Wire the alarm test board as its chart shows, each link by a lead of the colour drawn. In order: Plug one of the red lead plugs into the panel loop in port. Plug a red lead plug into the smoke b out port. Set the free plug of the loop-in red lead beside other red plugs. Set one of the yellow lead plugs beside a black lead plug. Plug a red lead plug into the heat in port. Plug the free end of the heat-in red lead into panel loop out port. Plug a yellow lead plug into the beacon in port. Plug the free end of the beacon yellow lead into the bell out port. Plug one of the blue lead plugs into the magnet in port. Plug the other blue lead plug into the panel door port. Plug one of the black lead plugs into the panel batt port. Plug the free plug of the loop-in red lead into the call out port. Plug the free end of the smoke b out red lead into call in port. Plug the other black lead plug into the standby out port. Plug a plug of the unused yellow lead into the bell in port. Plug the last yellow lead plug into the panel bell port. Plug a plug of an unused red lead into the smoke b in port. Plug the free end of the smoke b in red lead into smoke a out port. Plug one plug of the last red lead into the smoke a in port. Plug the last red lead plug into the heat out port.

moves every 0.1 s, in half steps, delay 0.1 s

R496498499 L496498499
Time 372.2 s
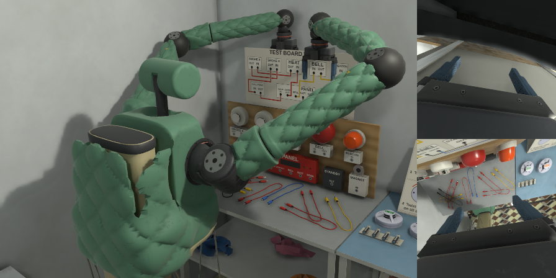C520 R604602673500600500575500434110e614567548 L583603752500600500575500434110e458566738

R496494499 L496494499
R496488499e504496517 L496488499e523504498
R496478499e504486517 L496478499e521494500
R494468500e504474517 L496468499e521484500
R494460500e504468517 L494462500e521476500
R497452500e503460518 L494452500e523470498
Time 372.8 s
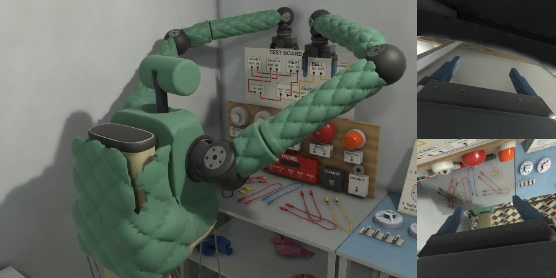C520 R604599673500600500575500434110e614563548 L583599752499600500575500434110e458563738

R497446500e503458518 L496446499e524468497
R496442499e503458518 L496442499e525468495
R496444499e503460518 L497446500e524468496
R496454499e504462517 L496454499e523470498
R497454500e504462517 L496456499e523470498
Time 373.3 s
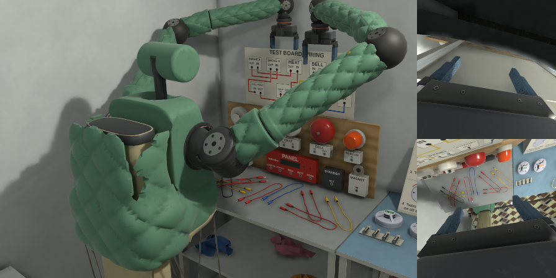C520 R604586673500600500575500434110e614552548 L583587752500600500575500434110e458551737

R496454502e504462517 L496454499e523470498
R494452500e504462517 L496452502e523470498
R494452500e504460517 L497452500e523468498
R496454499e504460517 L496454499e523470498
R496454499e504460517 L496454499e523468498
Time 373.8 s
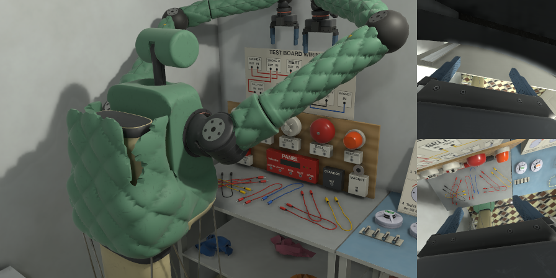C520 R604574673500600500575500434110e614538548 L583574752500600500575500434110e458538737

R496450499e504460517 L496452499e523468498
R496450499e503460518 L496452499e523470498
R496452499e503460518 L494452500e523470498
R494452500e503460518 L494450500e523468498
R494454500e506462518 L494454500e524470499
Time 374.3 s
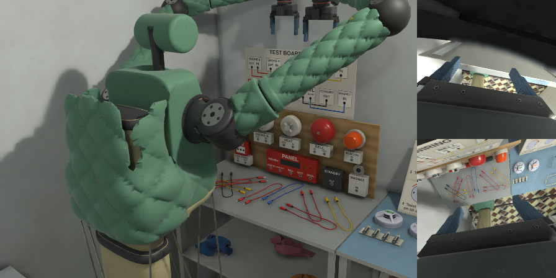C520 R604563673500600500575500434110e614529548 L583564752500600500575500434110e458528737

R496452499e506460518 L496454499e524468499
R496450499e504458517 L496452499e525466498
R496452499e503458518 L496450499e525468498
R496450499e503458518 L496450499e525468498
R496450499e505458519 L496452499e525468498
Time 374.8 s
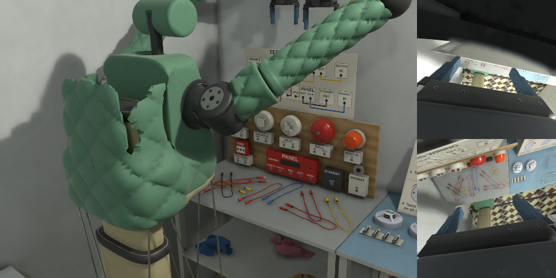C520 R604551673500600500575500434110e614515548 L583551752500600500575500434110e457514737

R494450500e505458519 L496450499e525468498
R494450500e505458519 L494450500e525468498
R496448502e505458519 L494450500e525468498
R496454499e505460519 L494454500e525470498
R496462499e506462518 L496462499e524472499
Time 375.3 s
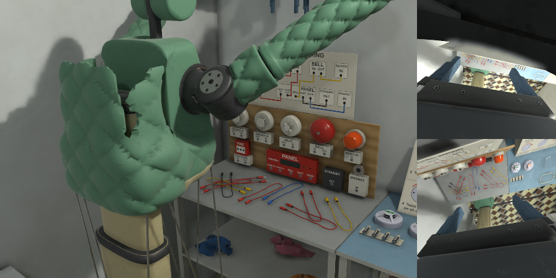C520 R604540673500600500575500434110e614505548 L583540752499600500575500434110e457505737

R496472499e506470518 L496472499e524480499
R496478499e505482519 L496480499e524492499
hold
R494494500
hold
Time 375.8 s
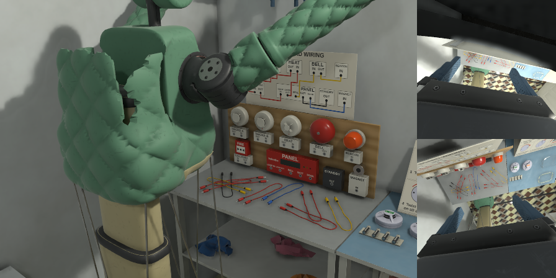C520 R604534673500600500575500433110e614498548 L583534752500600500575500434110e457498738

hold
hold
hold
R494498500
R491506505502502501500
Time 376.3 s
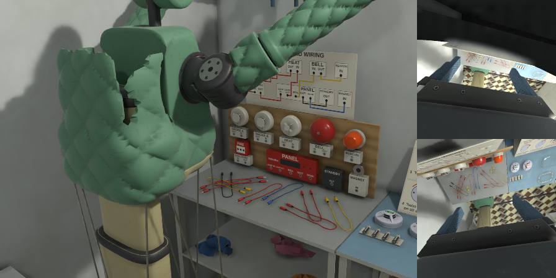C520 R604534673500600500575500434110e614498547 L583534752500600500575500434110e457497738

R484516513503506505500
R476528522506510508500
R470540530508512512500
R463550534510516516500e517526530
R457556539512520520500e517528530
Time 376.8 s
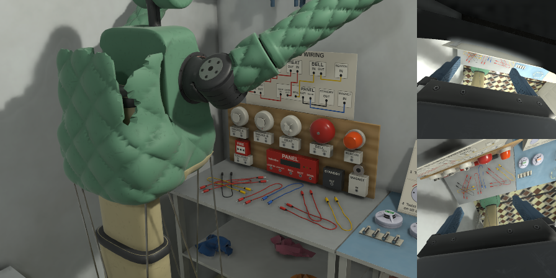C520 R599543679491599506568510427110e616502550 L584534752499600500575500434110e457497738

R447564542511524525500e520534532
R437570544511528527500e524542536
R430572546510530532500e526546535
R423578548510536537500e527552536
R419578547508540543500
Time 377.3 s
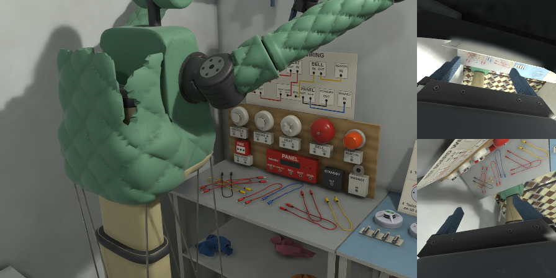C520 R585559689472595517546529416110e620508554 L583534752500600500575500434110e457497738

R415576546504544548500 L496496499
R409574543500548552500
R407570542498552556500
R408566538492554559500
R409560533489554563500
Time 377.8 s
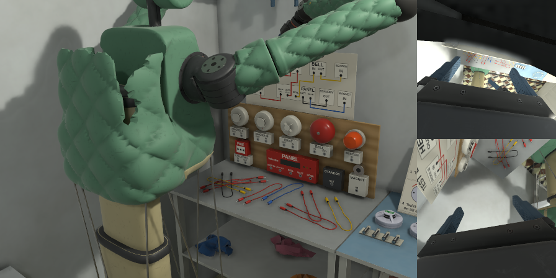C520 R564579700445576535493537407110e626522559 L584534752499600500575500434110e457497738

R413558529485556568500
R421554525481558570500e523586525
R432550522476558569500e522592524
R438550518474558572500
R447548513471558572500
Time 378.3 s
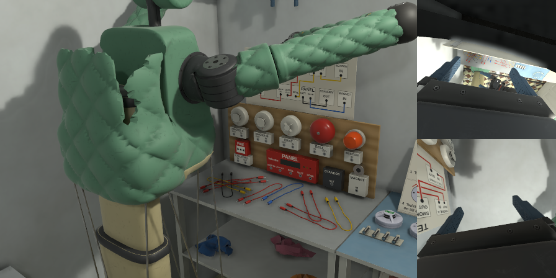C520 R545594707431547555437499422110e631538563 L583534752499600500575500434110e457497738

R455548510468556572500
R462548505466554571500
R470548498468550570500
R477550494468548567500e510596503
R485550490470546561500
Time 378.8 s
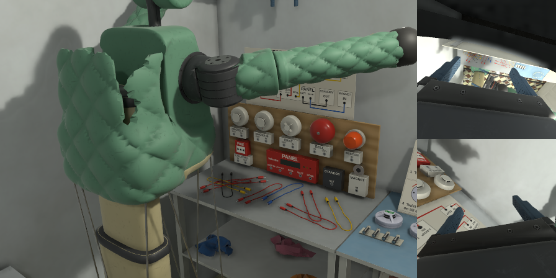C520 R535608708442525578432432471110e635559565 L583534752500600500575500434110e457497738

R489548485471544559500
R491550482472542555500e503572500
R494550479473540551500e501560498
R494546479476536545500e500552500
R496544476478534542500e498554496
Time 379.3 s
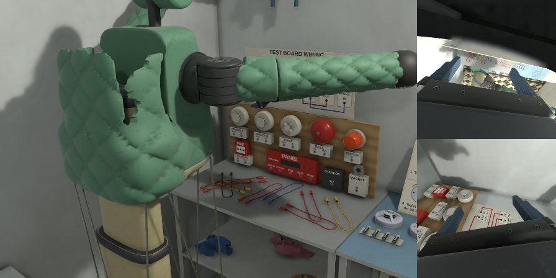C520 R534620704460523589465407508110e635572564 L583534752499600500575500434110e457497738

R498538477480530536500e498544496
R497534479484526528500e500536497
R495528481487520525500e498528499
R496522483489516519500e498522499
R497516487491512514500e498516499
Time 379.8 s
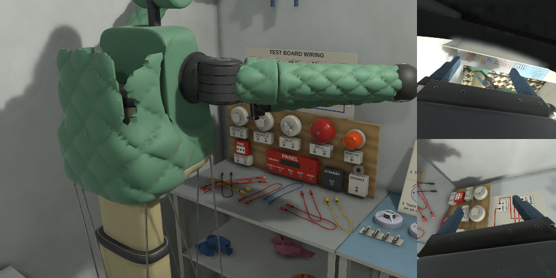C520 R535630699474528593497404528110e635582563 L583534752499600500575500434110e457497738

R496508492496508507500e497510503
hold
R496498499
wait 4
R494496500
R493494499
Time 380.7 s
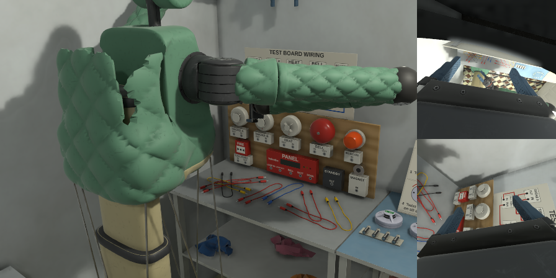C520 R535632697477529593503405530110e635584563 L583534752499600500575500434110e457497738

hold
hold
hold
R494498500499502502500
R497500500496504505500
R499504502494508510500
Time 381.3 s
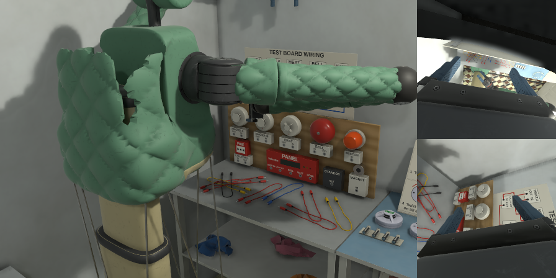C520 R534631697478529593504405531110e635584563 L583534752499600500575500434110e457497738

R502510504492516519500e499514510
R503514505490522528500e497524513
R505520504487528534500e497530513
R507526501484536541500e496532517
R507532498481542547500e493540520
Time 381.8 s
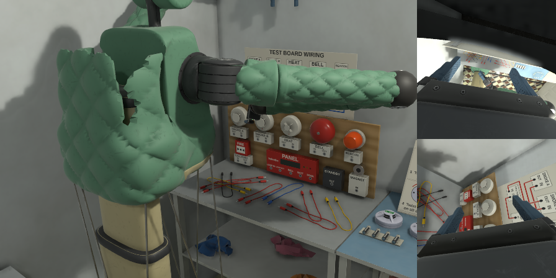C520 R536635698486534593526411536110e634588565 L583534752499600500575500434110e457497738

R508540494480548551500e492544522
R507544488481552554500e490548521
R507548482479556556500e489548522
R505552475478558554500e486550522
R503554469478562554500e485552521
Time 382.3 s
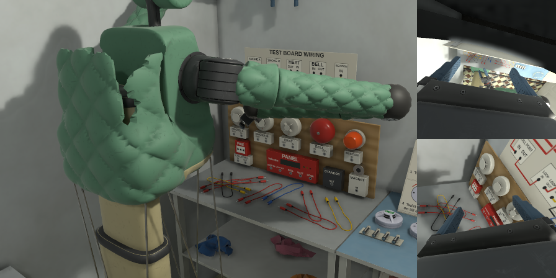C520 R539645696506548588576441527110e632600571 L583534752499600500575500434110e457497738

R499554460480564551500e483554520
R496552455480564549500e480556517
R493548452481564541500e482554519
R490544450482562537500e480550517
R488538448484556531500e481544513
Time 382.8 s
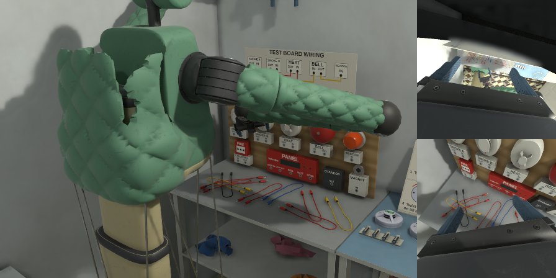C520 R540659686523569568597483484110e627614575 L583534752499600500575500434110e457497738

R489532451484550526500e482542509
R488526456486544520500e484536510
R490518463490538515500e484530507
R490514468491532511500e488524505
R489510475494524508500e491518505
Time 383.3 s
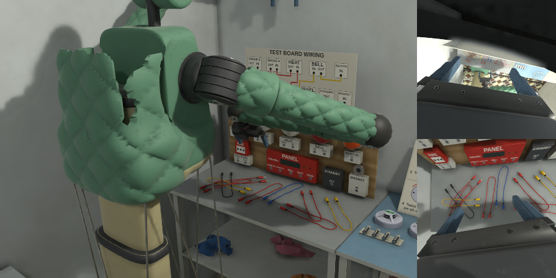C520 R538667674532583546583499445110e622625578 L583534752499600500575500434110e457497738

R492506485496514505500
R496502492496506502500
R497498497
hold
R497496500501500498500
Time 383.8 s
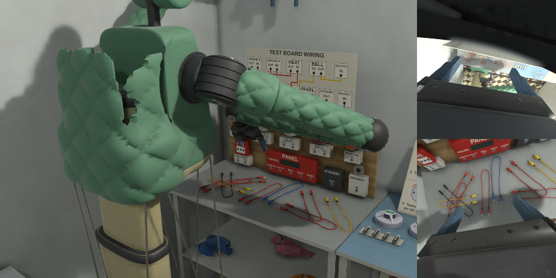C520 R537669671533586539576500435110e621628579 L583534752500600500575500434110e457497738

hold
R491508508497502503500
R479524522491504508500
R465544541484508516500
R453560559478512520500e462542567
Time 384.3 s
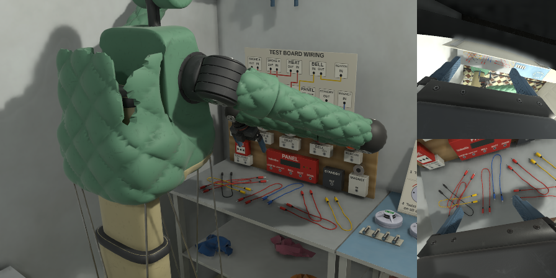C520 R535672672532588536575500434110e619630581 L583534751499600500575500434110e457497738

R444572570474514525500e451550574
R440576575474514528500e445554571
R438576574474514531500e440556565
R440574572474514531500e439554561
R442570572477514530500e436552558
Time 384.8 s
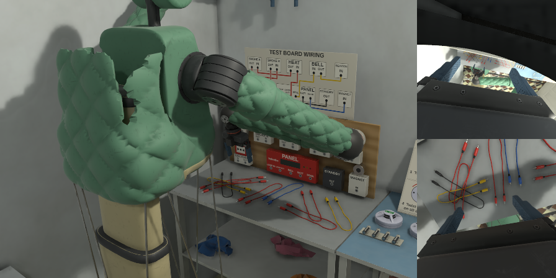C520 R522690690514598512567500426110e606643598 L583534752499600500575500434110e458497738

R444570570478514529500e435550553
R453558560484510526500
R464542543489508519500
R479524525493504512500
R491510508498502506500
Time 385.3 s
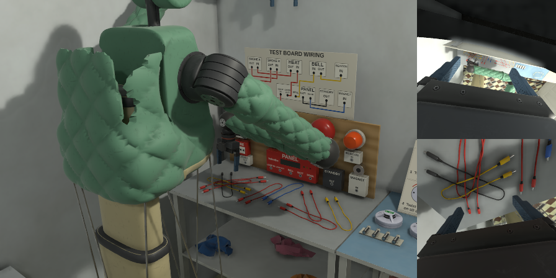C520 R509706706492599494558500419110e591654610 L583534752500600500575500434110e457497738

hold
R500496497
hold
hold
hold
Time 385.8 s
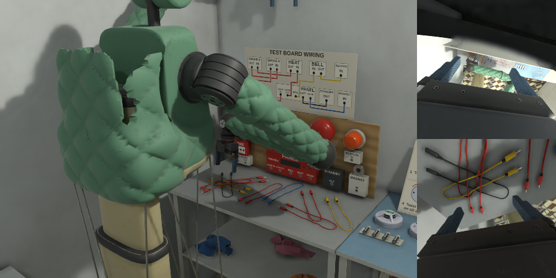C520 R508708707489599493558500418110e590656611 L583534752500600500575500434110e457497738

hold
hold
R503498497
hold
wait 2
R506498502506510490460
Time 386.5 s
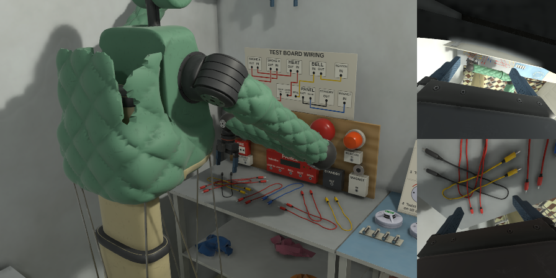C520 R508708707489599493558500418110e590655611 L583534752500600500575500434110e457497738

R516500509512522479460
R538502524520534464460
R562506541521542453460e497484529
R589510559521546444460e490478546
R607512569516548443479e484476557
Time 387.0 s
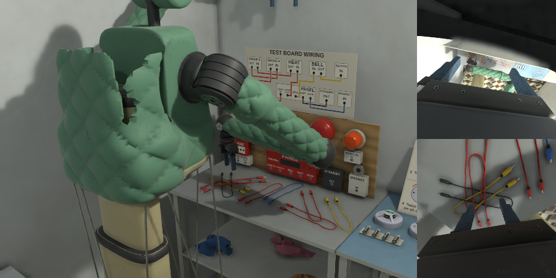C520 R518709714516599506535500406035e589653615 L583534752500600500575500434110e457497738

R613514571512548442500e473478566
R602516562508544447500e463482568
R570524541505532460500e465492551
R537532518502516478500e473502529
R512526502501506493500
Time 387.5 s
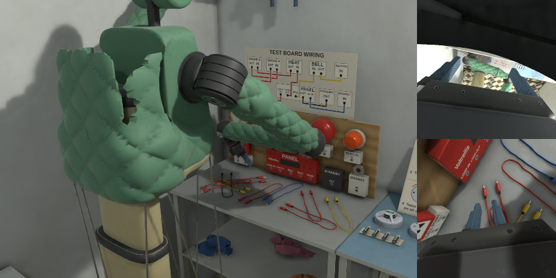C520 R540714729554584501501500400025e583650627 L583534753500600500575500434110e457497738

R504512498
R500502497501500498500
hold
hold
hold
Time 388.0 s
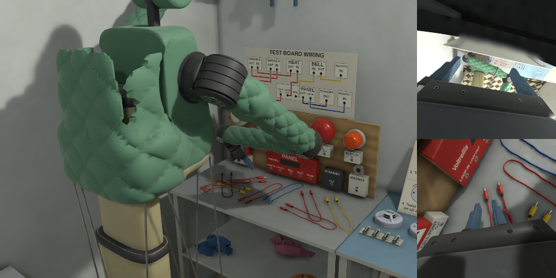C520 R542718730558582500499501400025e581651628 L583534752500600500575500434110e457497738

R513514497
R525532498
R534548497497500500500
R535552498e493508499
R531544497e496504499
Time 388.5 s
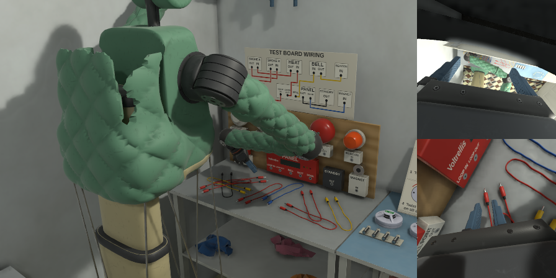C520 R546724730558582499499500400025e581653626 L583534752500600500575500434110e457497738

R525532498
R514518499
R507508498
hold
hold
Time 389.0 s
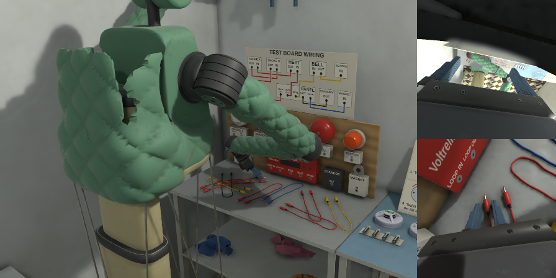C520 R551732730558582499499499400025e581654625 L583534752500600500575500434110e457497738

R500498497502500501476
hold
hold
hold
hold
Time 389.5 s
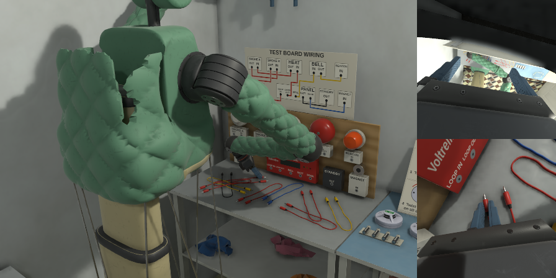C520 R552733730557582499499500400011e581654625 L583534752500600500575500434110e457497738

hold
R500474497500496500500
R500452497500490500500
R503436497500470500500e541462495
R501440496500450497500e556448487
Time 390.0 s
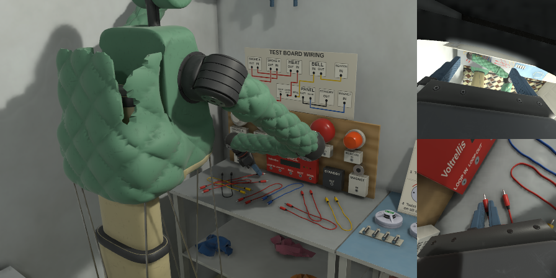C520 R551727730557582502504500400010e583652624 L583534752500600500575500434110e457497738

R502444494501436498500e565442476
R502460491500432500500e564448467
R504474485500432500500e564450457
R504490483500434500500e557456454
R518514494500446500500e539470462
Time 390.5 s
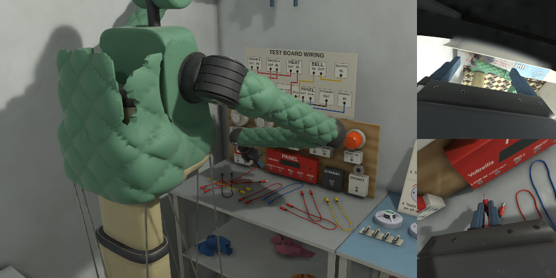C520 R552717728548581533557499418010e600639617 L583534752500600500575500434110e457497738

R532536511500462500500e520486480
R533538520500480500500e503498497
R526528522e494504508
R511514515
R505506507
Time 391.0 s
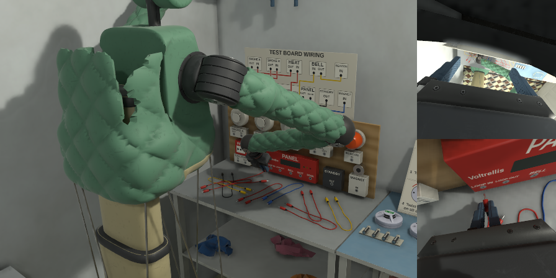C520 R559724732539581543575499434010e605634611 L583534752500600500575500434110e457497738

R502498501
hold
hold
hold
hold
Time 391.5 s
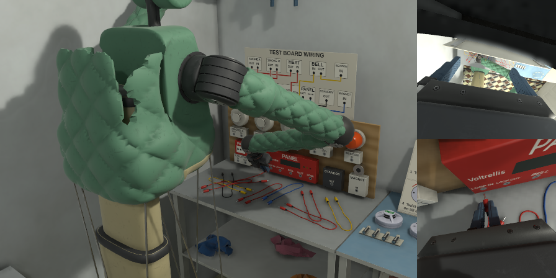C520 R559725733539581543575499434010e605635612 L583534752500600500575500434110e457497738

hold
hold
R505498504500500503500
R511498509499500504500
R514498512
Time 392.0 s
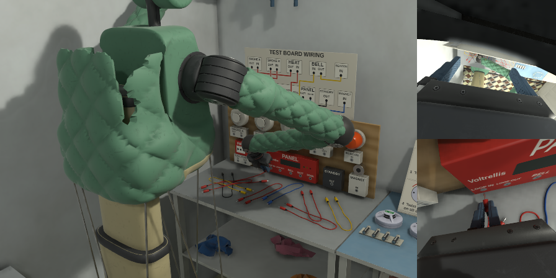C520 R560725734538582543575500434010e605635612 L583534752500600500575500434110e457497738

R513496513
R513498513
R514498514e492496519
R516498516
R519498518
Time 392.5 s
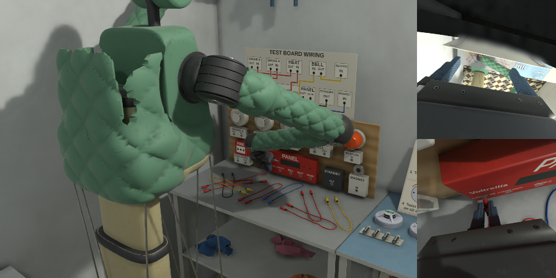C520 R563725736537583542575501433010e605634613 L583534752500600500575500434110e457497738

R517498517
hold
R509498508
R505498504
hold
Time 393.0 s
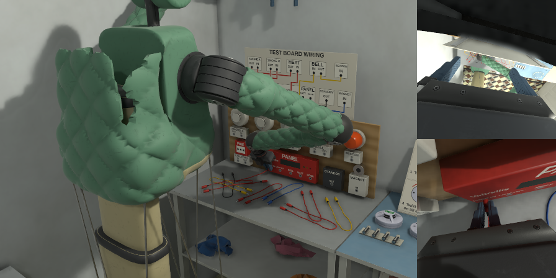C520 R563725737537583542575501434011e604633614 L583534752500600500575500434110e458497738

hold
hold
hold
hold
R501498498
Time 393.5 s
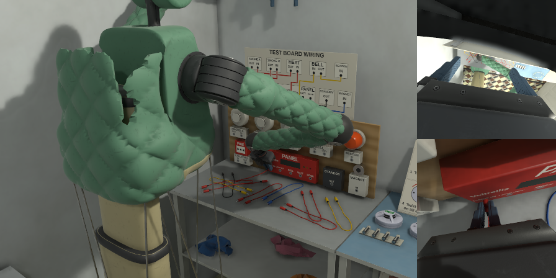C520 R563725737537583542575501434011e605634614 L583534752500600500575500434110e457497738

R498498496
R497498495
hold
hold
hold
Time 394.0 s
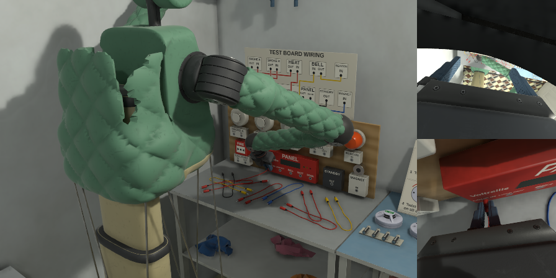C520 R563725737537582543575501434011e605634613 L583534752500600500575500434110e457497738

hold
hold
R497496495498500499514
hold
hold
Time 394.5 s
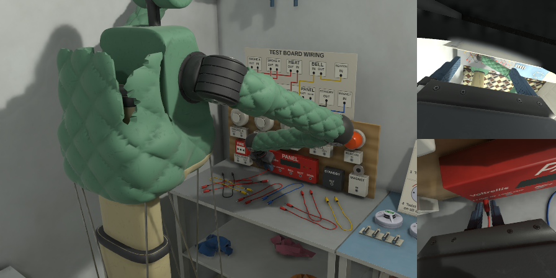C520 R563725737538582543575500434025e605634613 L583534752500600500575500434110e457497738

hold
R494488495
R486470486e506490502
R475452477503490500500e518478491
R469442474507468495500e532464477
